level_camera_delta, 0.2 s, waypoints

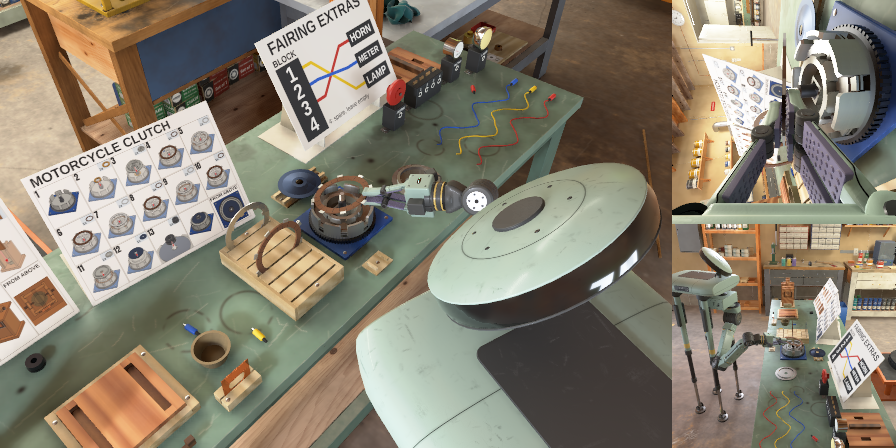R 68 903 968, -91 25 32, 24 97 -8, 3. Base. Camera 1837, -1 72 70, 100 1 0

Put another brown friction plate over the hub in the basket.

R500515500500500500497 B500500500
